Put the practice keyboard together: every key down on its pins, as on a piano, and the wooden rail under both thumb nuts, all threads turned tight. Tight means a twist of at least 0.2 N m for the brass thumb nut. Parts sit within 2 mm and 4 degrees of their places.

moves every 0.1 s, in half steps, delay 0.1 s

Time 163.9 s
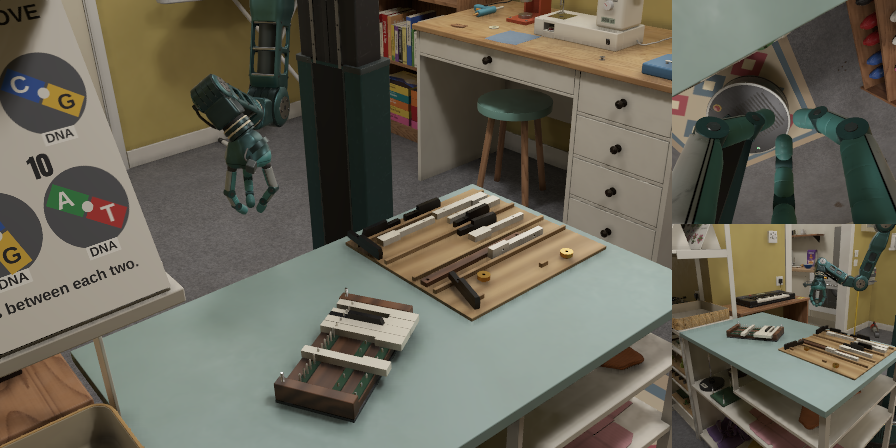C529 R445687614496600496407498537022t500480652i517510652m484509652e454657679

R502502498 B501500489
R504502499 B507500498
B519500501
R498504498 B534500501
B547500501
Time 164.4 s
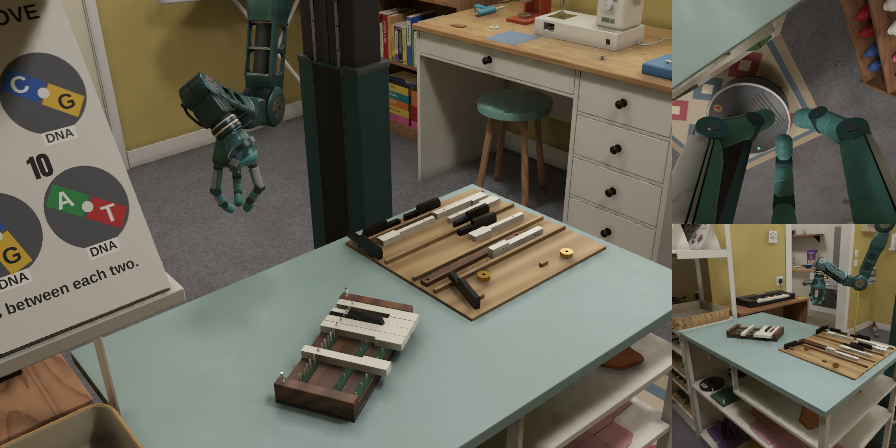C529 R440687613495600495408497540022t500480652i517510652m484509652e448657675

B557500500
B562500500
B563500500
B559500501
B552500500
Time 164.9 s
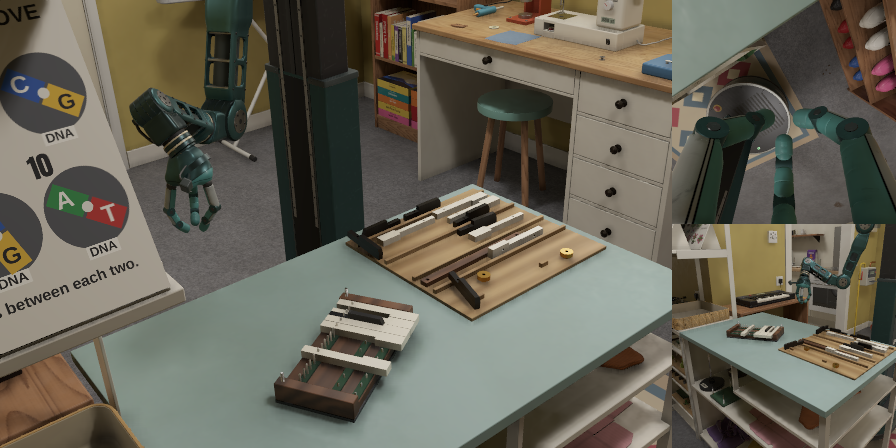C529 R416687592496600496408498540022t500480652i517510652m484509652e425657655

B541500500
B528500500
hold
B502500501
B499500502
